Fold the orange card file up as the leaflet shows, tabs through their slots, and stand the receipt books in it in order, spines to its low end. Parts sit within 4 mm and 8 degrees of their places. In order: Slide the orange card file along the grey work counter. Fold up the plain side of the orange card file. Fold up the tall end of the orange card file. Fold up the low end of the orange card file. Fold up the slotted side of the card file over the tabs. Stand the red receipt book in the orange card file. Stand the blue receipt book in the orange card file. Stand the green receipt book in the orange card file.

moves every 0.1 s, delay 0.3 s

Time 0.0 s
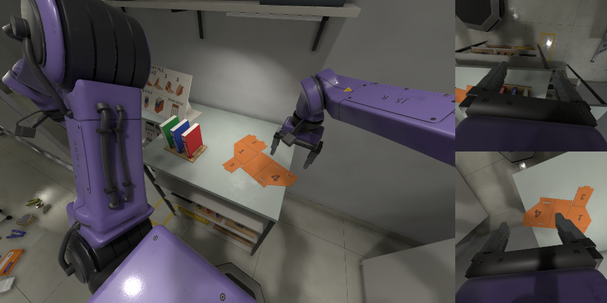C547 R549593328500600500416500554094e580528251 L393592339500600500416500554094e463512301

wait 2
R500501502501501500500
R499502505503502499500
R499504509505504499500
R497505512508505499500
R496507516511507499500
R493507520514508500500
R491507524516509501500
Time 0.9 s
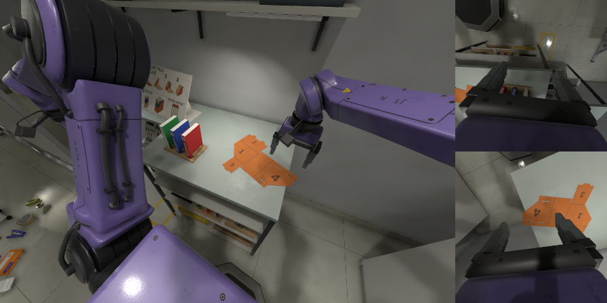C547 R549594330501600503417499555094e579528251 L393592339500600500416500554094e463512301

R486506527518510503500
R481505529520511506500
R475503530522511509500
R469499530523511513500
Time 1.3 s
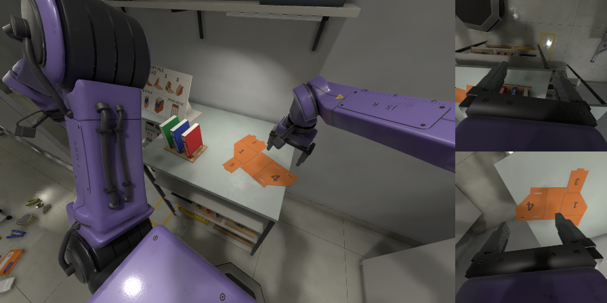C547 R547596336502599516422492562094e580529251 L393592339500600500416500554094e463512301

R463496529524510517500
R458492526524509522500
R453488523523508526500
R451483518521506530500
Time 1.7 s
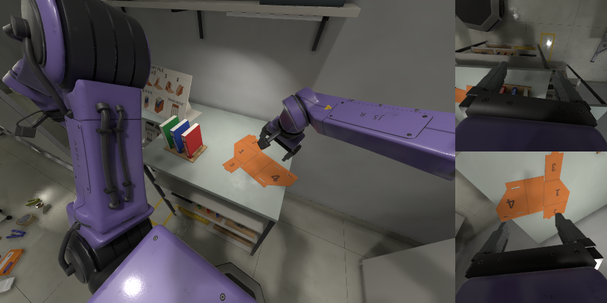C547 R540598346498592539432470567094e580530252 L393592339500600500416500554094e463512301

R450478514520502532500
R451471510520498532500
R455462506521491531500e512507499
R459454500522484527500e516509498
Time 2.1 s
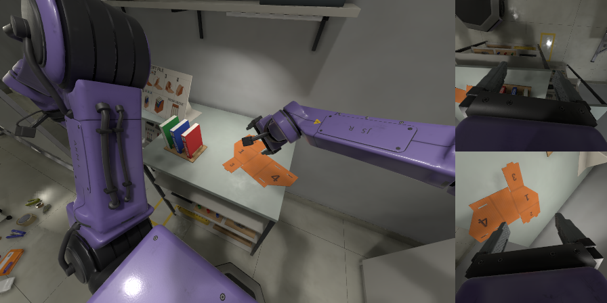C547 R525594354481576562451438561094e581532253 L393592339500600500416500554094e463512301

R464450492523475521500e520512497
R470454482524469512500e519509496
R476463472524464502500e518508494
R482479461522460493500e517507494
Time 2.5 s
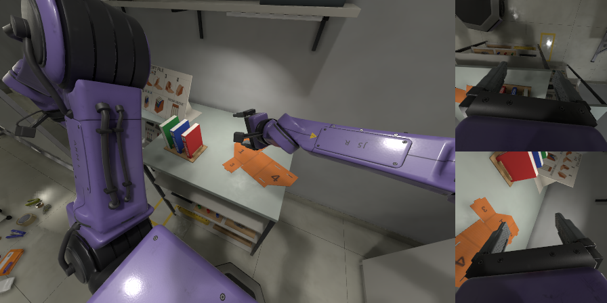C547 R510583357454548575474412541094e585533252 L393592339500600500416500554094e463512301

R490498452518458485500e516507494
R502515449514459478500e515506493
R515531450510462472500e513505493
R530543454506466466500e512505493
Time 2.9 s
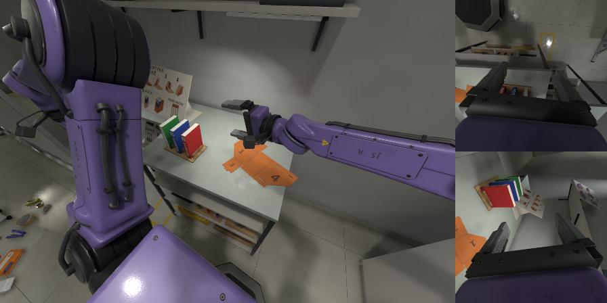C547 R500570350425525561472404505094e590536251 L393592339500600500416500554094e463512301

R544551461503471463500e511504494
R557553469501476460500e510504494
R567551477500482459500e509503495
R574546485499487459500e508503495
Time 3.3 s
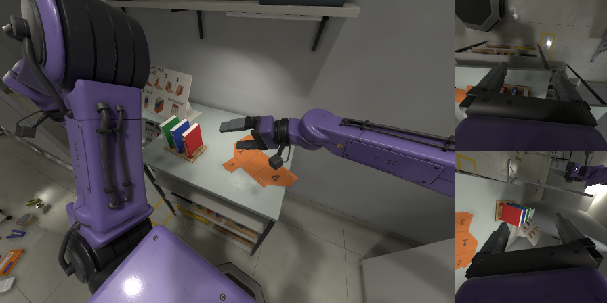C547 R503577333414542529451416476094e595538248 L393592339500600500416500554094e463512301

R577539491499491460500e507502495
R576531496499494462500e505502496
R573523499500497465500e504502497
R567516501500499469500e504502497
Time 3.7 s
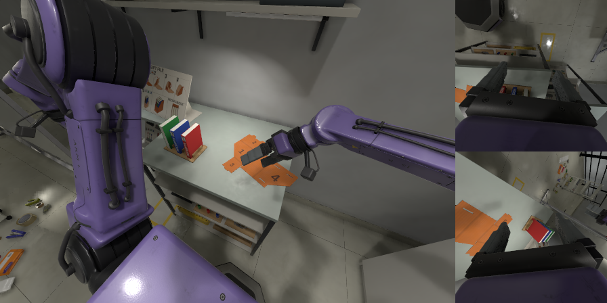C547 R523594324436576511427445461094e599539246 L393592339500600500416500554094e463512301

R559510502501500473500e503501497
R548506502501501478500e503501498
R537503502501501483500e502501499
R525501502500501489500
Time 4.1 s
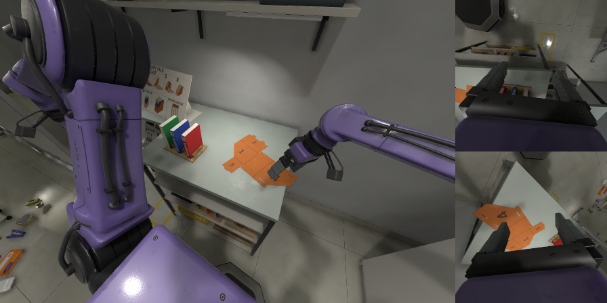C547 R547603323471595508413477457094e601540244 L393592339500600500416500554094e463512301

R514500501500500493500
hold
hold
hold
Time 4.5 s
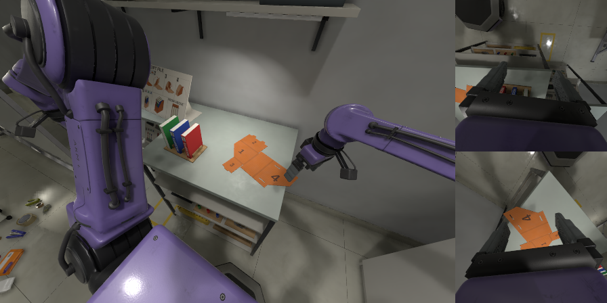C547 R561605323492599509409496458094e602541244 L393592339500600500416500554094e463512301

B501500502
B506500513
B515500531
R499500502 L499500500 B524501550
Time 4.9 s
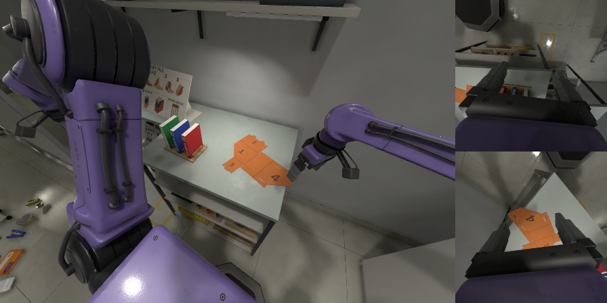C547 R562605323495599509409499458094e602540244 L393592339500600500416500554094e463512301

R499501504 B531502563
B533502568
L499501500 B532502565
B527501555
